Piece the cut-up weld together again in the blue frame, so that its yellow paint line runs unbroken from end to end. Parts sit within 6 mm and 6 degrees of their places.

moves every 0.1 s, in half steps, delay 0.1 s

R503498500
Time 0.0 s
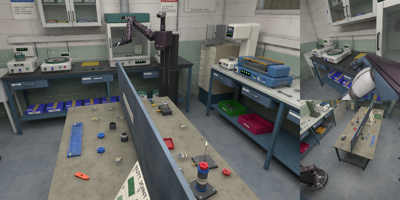C523 R392601891428562470451485586081t513490603i518589604m503590605r489590602l476588586e443529926

R503504500
R503518500e499520502
R503536500e499538502
R503548500e498548499
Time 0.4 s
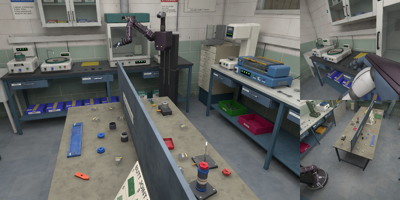C523 R392605891428562470451485586081t513490603i518589604m503590605r489590602l476588586e443533926

R503552500e495550496
R503546500e497546498
R503538500e500540503
R503524500e507532508
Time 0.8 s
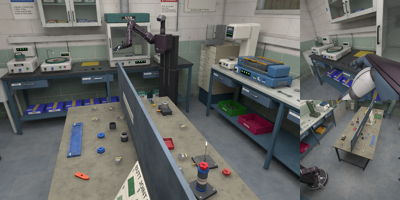C523 R392615891428562470451485586081t513490603i518589604m503590605r489590602l476588586e443542926

hold
hold
hold
hold
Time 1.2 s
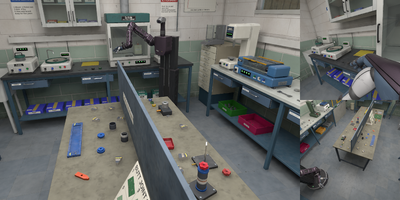C523 R392616891428562470451485586081t513490603i518589604m503590605r489590602l476588586e443544926

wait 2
Ri499500500m500496500r500499500
Ri498500500m500476497r500485501l500495502
Ri496500500m501455480r501459492l502472506
Ri496500500m501454466r502447467l506450491
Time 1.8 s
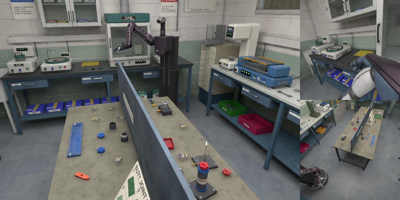C523 R392616891428562470451485586075t513490603i516589604m504566602r490574603l477580589e443544926

Rm501471461r502461457l506451467
Rr501484464l502472461
Rr501497483l501493472
hold
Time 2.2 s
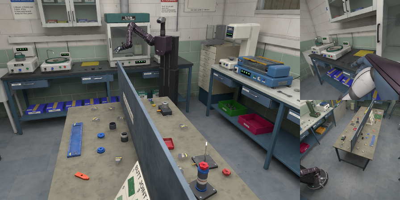C523 R392616891428562470451485586060t513489603i513588604m505537563r491534560l482532554e443544926

Rr500499496l501500496
R503502502498502499500
R504510511492506494500r500500498
R504524521485510486500e491506526
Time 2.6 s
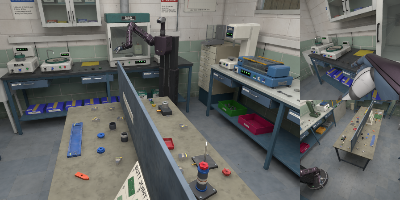C523 R392617891428563470452488587060t513489603i513588604m505537563r492533556l482533550e443545927

R505540534474518478500e488510536
R510554543465526471500e485516549
R519568547455534463500e482522564
R531580546445540456500e480530576
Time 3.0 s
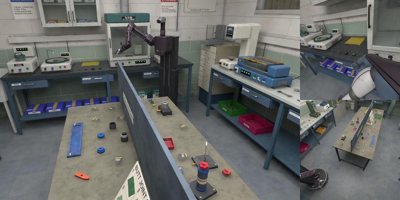C523 R393628899436569466468517593060t513489603i513588604m505537563r492533556l482532550e440548936

R543588540434548448500e480540585
R558592526425558443500e483552592
R570590508419566438500e486564598
R581586486412574434500e489580600
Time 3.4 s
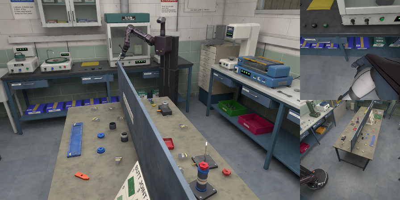C523 R404646904447570452519564574060t513489603i513588604m505537563r492533556l482532550e436558954

R583570463407582427500e495594596
R581552443405590423500e503606595
R573532427403596416500e510620586
R561514416405600410500e515632569
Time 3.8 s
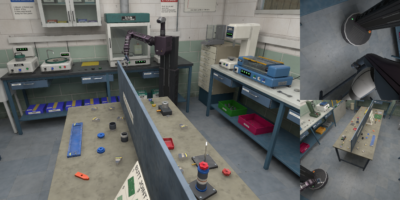C523 R420657894449562441579561495060t513489603i513588604m505537563r492533556l482532550e436578972

R544500413408602406500
R526492417412604398500
R512492424417600394500
R504498432424596392500
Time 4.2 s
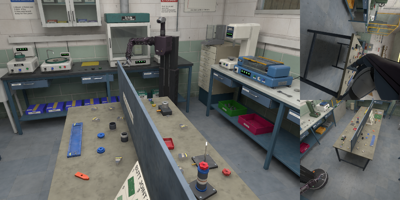C523 R426657879448562441561478424060t513489603i513588604m505537563r492533556l482532550e441605981

R503510440432590388500
R505522446437584387500e552640471
R515536451446576389500e554628458
R526546452456566396500e553612447
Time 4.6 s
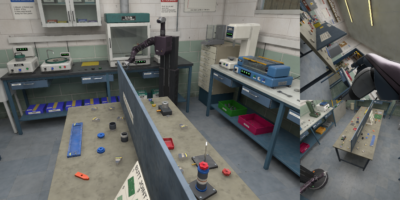C523 R427661868465571438473430434060t513489603i513588604m505537563r492533556l482532550e451633976

R541552453465558401500e552598441
R553552453472548408500e549584439
R563548453480540417500e546570439
R568540454486532426500e540556440
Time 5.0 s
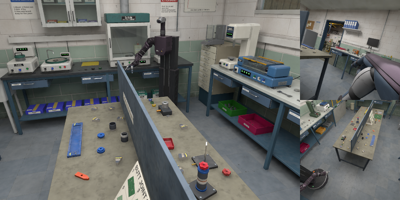C523 R437671858490572431416457467060t513489603i513588604m505537563r492533556l482532550e461651963

R569532459491524436500e537542445
R564526466494518448500e529532455
R553518473497512460500e523524463
R540512480499508472500e516516472
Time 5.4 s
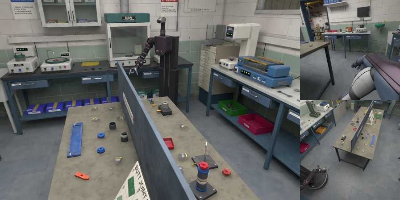C523 R451677851508569428402492482060t513489603i513588604m505537563r492533556l482532550e468658954

R525506487500504483500e508508483
R510502493500502493500
hold
hold
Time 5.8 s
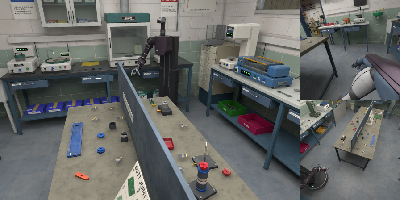C523 R454678849512568428401500484060t513489603i513588604m505537563r492533556l482532550e469659951

hold
B501499501
B505497506
B512494512
B520490520
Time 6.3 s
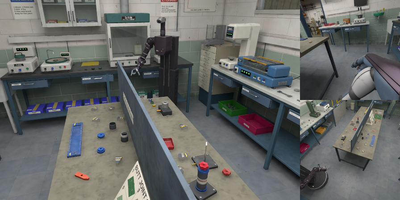C523 R453677847513568428402500482060t513489603i513588604m505537563r492533556l482532550e466659949

B527486526
B533483533
B538481539
B544479545
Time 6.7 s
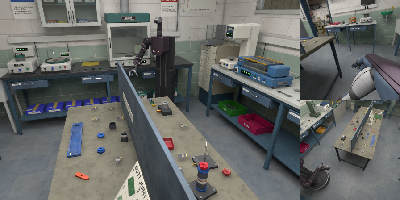C523 R447678831520568429404500473060t513489603i513588604m505537563r492533556l482532550e451659935

R502500497 B549476549
B553474554
B557472558
B561471561
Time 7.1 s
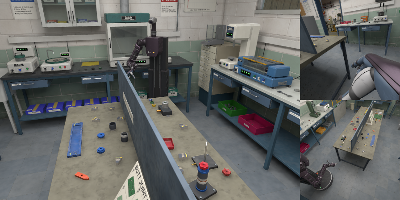C523 R441678805531568433409500458060t513489603i513588604m505537563r492533556l482532550e428659908

B564470563
B564470564
B566470566
B565470566
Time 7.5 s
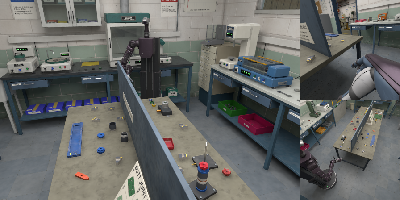C523 R440678772543568441419500441060t513489603i513588604m505537563r492533556l482532550e407659870

B564470564
B564470564
B561471561
B558472558
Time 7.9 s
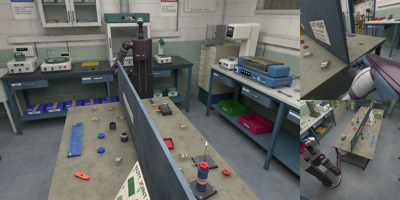C523 R445678740553568450432500427060t513489603i513588604m505537563r492533556l482532550e394659830

B553474554
B549477549
B545478546
B539481540
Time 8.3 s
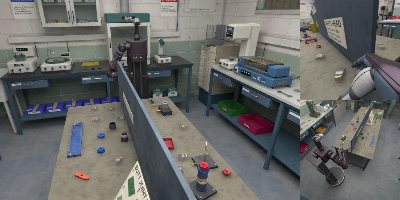C523 R453678715560568459443500418060t513489603i513588604m505537563r492533556l482532550e390660797

B533483534
B526486526
B520489520
B513493514
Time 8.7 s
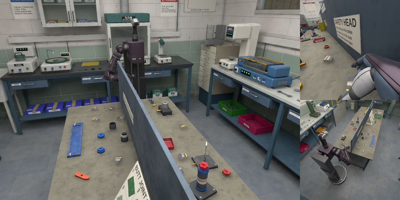C523 R459678702564568464451500413060t513489603i513588604m505537563r492533556l482532550e389659778

B506497507
hold
hold
hold
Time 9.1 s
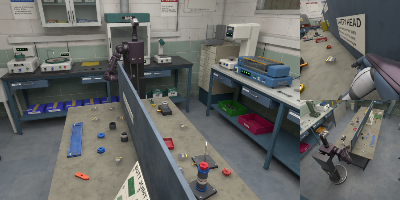C523 R460678701564568465452500412060t513489603i513588604m505537563r492533556l482532550e389659776

hold
hold
hold
hold
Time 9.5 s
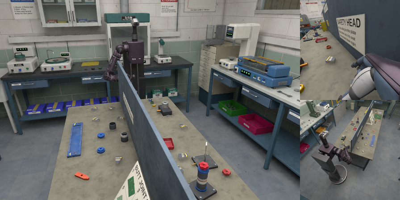C523 R460678700564568465452500412060t513489603i513588604m505537563r492533556l482532550e389659776

R500500487500500503500t500502501i500498501
R496508472504500505500t500510501i500495501
R495532466502500507500
R496554472502500507500t500505501i500494500
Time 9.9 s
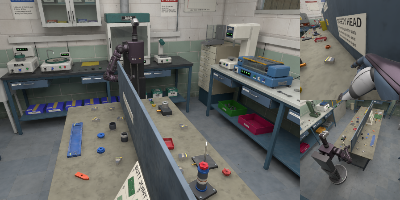C523 R459680696562570466452500412052t513495604i513583605m505537563r492533556l482532550e390659773

R499556484
R499544494
R500524500
Rt500501499
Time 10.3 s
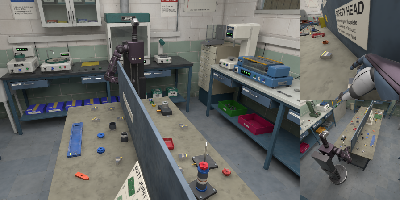C523 R459689694561572466452500412049t513497605i513579605m505537563r492533556l482532550e392660774

Rt500499500i500498501
Rt500505501i500493501m501500499r500501499l500500499
Rt500502500i499500500l500501500
Rt500506500i500495500r500500499
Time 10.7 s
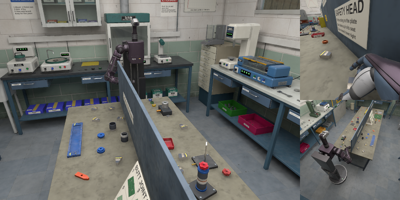C523 R459689694561572466452500412044t513500606i513575606m505537562r492534555l482533549e392660774

Rt500511500i500489500m500500497r500500498l500501498
R504500501t500517500i501483500r500500497
Rt500496499i500506499m500499501r500500501l500499501
Rr500500502
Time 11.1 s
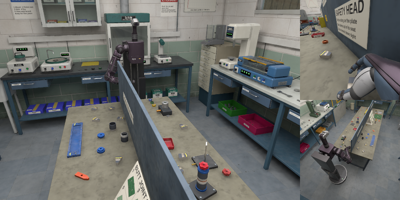C523 R459689694561572466452500412027t513512605i513565606m505537560r492534553l482533548e392660774

Rr500500502
Ri500506500
hold
R496502502t500498500i500502500
R490508503500498500500
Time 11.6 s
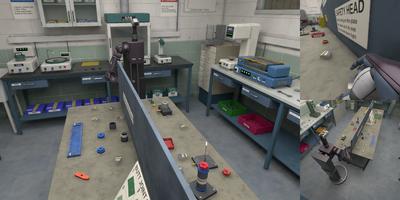C523 R459689694561572466452500412046t513499604i513580605m506536562r492534555l482532550e392660774

R483516502
R482520501e483492502
R486518502
R493514502
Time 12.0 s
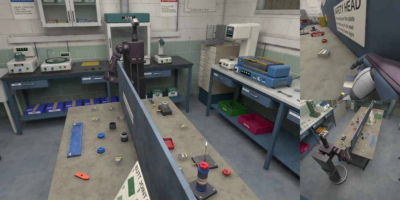C523 R455693694561572467452500412048t513498604i513580605m506536562r492534555l482532550e389659775

R499510502
hold
hold
hold
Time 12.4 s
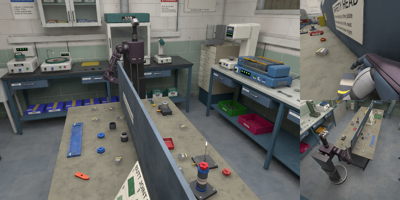C523 R455694694561572467452500412048t513498604i513580605m506536562r492534555l482532550e389659775

R504506498501500498500t500502500i500499500
R507514498t500505500i500496500
R507518498t500506501i500493501l500500499
R506514499t500503500i500497500
R503508500t500507500i500492500m500500499
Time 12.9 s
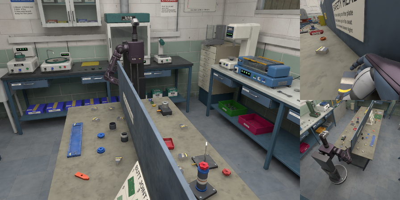C523 R456697694562571467452501412041t513503605i513576606m506536562r492534555l482532550e391660775

Rt500499500i500501500m500501500
R502500501l500500501
Rt500502500i500495500
Rt500502500i500496500
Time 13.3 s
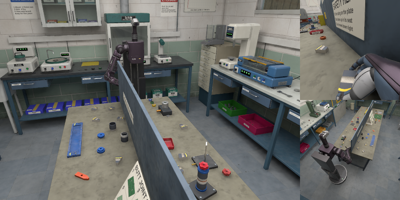C523 R456698694562571467452501412040t513503605i513575606m506537562r492534555l482532550e391660775

hold
Rt500499500
Rt500507500i500492500m500500499r500500499l501501499
Rt500515499i501485498m500500497r500500497l501500498
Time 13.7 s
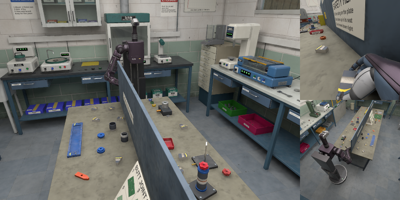C523 R456698694562571467452501412036t513505605i513570606m506537562r492534555l482533550e391660775

Rt501520498i502481497
Rm500500497l501500498
Rt501521497i502480496m500500497r500500498l501500498
Rr500500498
Rm500500497r500500498l500500498
Rr500500498l500500498
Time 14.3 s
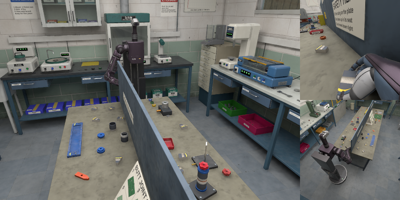C523 R456698694562571467452501412033t513507605i513568605m506537556r492534551l483533546e391660775

R512492504
R530480507m500500498r500500498l500500498
R537464511
R526448512
R518436519502496501500m500501498r499501499l500501499e488492486
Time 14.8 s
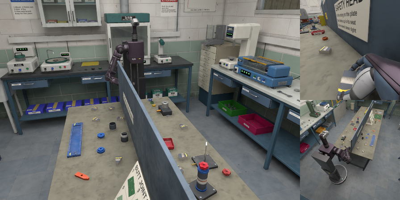C523 R461693695562571467452501412033t513507605i513568605m506537554r492534549l482533544e394661775

R522428534500490503500e484490485
R534430551499486502500e489494494
R545444567499482502500e498500506
R550462573502480501500r500501499l500501499e504504511
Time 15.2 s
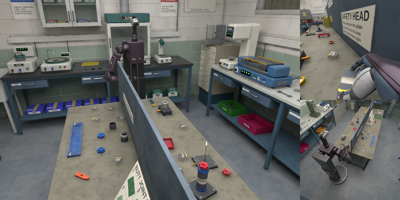C523 R466680703563572471458500409034t513507605i513568605m506538553r491534548l482534544e392660774

R547480571502482501500e506506515
R537494558500486500500e506508515
R529504542500488500500
R516506525
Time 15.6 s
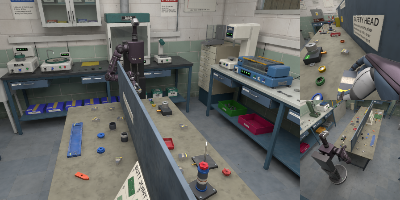C523 R474676716565573479469500405034t513507605i513568605m506538553r491535547l482535543e393662777

R509504512500496500500
hold
hold
hold
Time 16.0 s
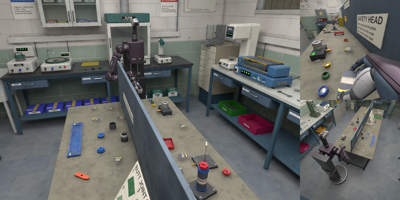C523 R475677718566573481472500404034t513507605i513568605m506538553r491535547l482535543e393662777

hold
B498496504
Rt503521498r500501500 B495489511
B491480519
B488472525
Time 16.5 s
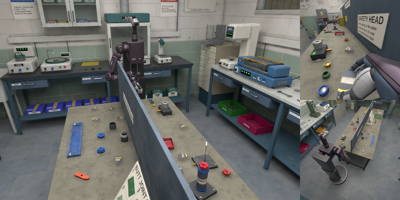C523 R475677719566573482474500404034t513507605i513568605m506538553r491536547l482535543e390662776

B485465532
B482458539
B480453545
B478446550
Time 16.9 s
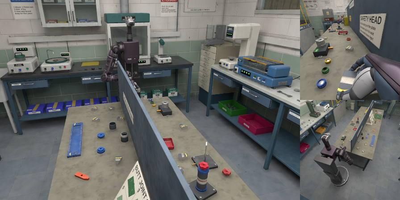C523 R468677724568573489484500401034t514507605i513568605m506538553r492536547l482535543e376662771

B477442554
B476438557
Rt500521497i501481497 B475437559
B475436559
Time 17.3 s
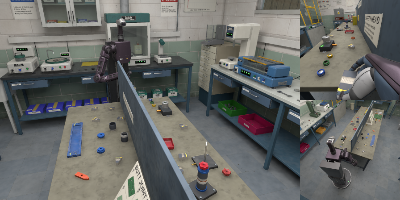C523 R456677730569573500500500400034t514507605i513568605m506538553r492536547l482535543e358662761

B475437559
B475438558
B476440557
B477441555
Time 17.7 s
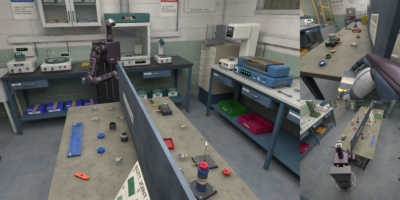C523 R443677734568573512518500402034t513507605i511568605m506538553r492536547l482535543e341662748

B478447550
B479451546
B482457540
B485464534
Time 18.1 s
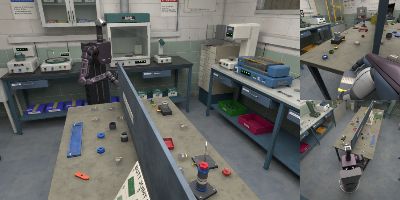C523 R431677736565572522532500405034t513507605i511568605m506538553r492536547l482535543e329662735

B488472526
B491479519
B495487512
B498495506
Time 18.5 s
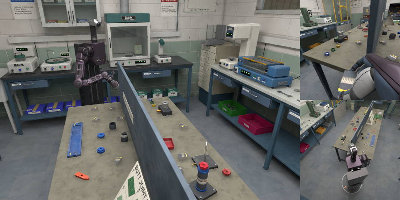C523 R426677736563572527539500408034t513507605i511568605m506538553r492536547l482535543e325662729

B498496503
B495491506
B492484511
B489477516
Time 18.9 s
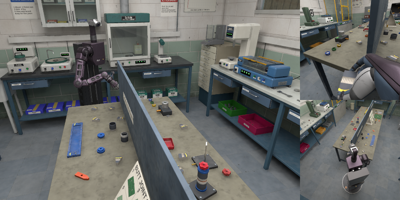C523 R425677736563573528540500409034t513507605i511568605m506538553r492536547l482535543e322662727

Rt499521498i503480497 B486470520
B484464525
B482459528
B480454532
